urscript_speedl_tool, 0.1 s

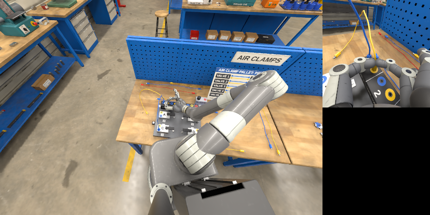R 53 786 548, -68 33 65, 66 -10 75, 0, tips 0 -13 159, 30 108 169, 0 7 162, -30 109 169. Base. Camera 895, 0 85 52, 100 0 0

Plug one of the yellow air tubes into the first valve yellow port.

speedl(in_tool([0.024, 0.004, -0.009, 0.00, 0.00, 0.00]), a=5)
rq_move(225)
set_thumb([0.000, -0.067, 0.014])
set_index([0.000, 0.025, -0.022])
set_middle([0.000, 0.109, 0.029])
set_ring([0.000, 0.038, -0.033])
set_base([0.000, 0.000, 0.00])
